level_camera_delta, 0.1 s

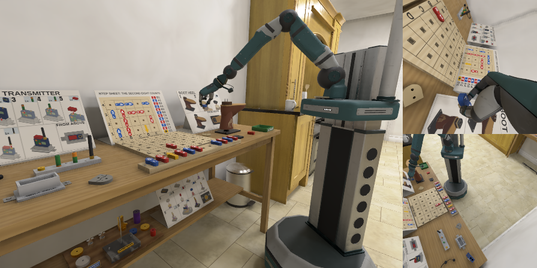R 16 82 1217, -17 84 51, -95 -1 -30, 5, tips 15 32 124, 16 60 125, 7 45 63. Base. Camera 250, 0 21 98, 100 -1 0

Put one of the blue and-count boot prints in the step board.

R497502500500500499495t501509498i502491497m500500500 B533500500
